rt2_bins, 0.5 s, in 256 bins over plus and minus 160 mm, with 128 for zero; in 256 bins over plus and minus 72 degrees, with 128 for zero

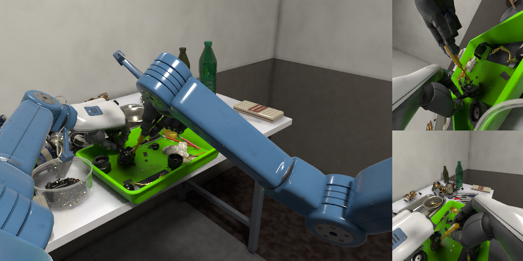R 829 -206 134, 55 14 -82, 25 -97 0, 0, tips 21 52 176, 33 80 178, 8 65 173, -14 61 80, -31 59 72. L 957 -167 50, 39 -38 -84, 20 93 -32, 0, tips 23 -54 176, 23 -80 177, 9 -64 89, -14 -61 79, -31 -59 73. Camera 205 203 492, 66 -61 -44, -68 -74 0

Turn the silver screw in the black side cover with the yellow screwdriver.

0 127 126 129 128 128 128 255 128 128 128 128 128 128 128 128 128 128 128 128 128 128 128 128 128 128 128 128 128 255 128 128 128 128 128 128 128 128 128 128 128 128 128 128 128
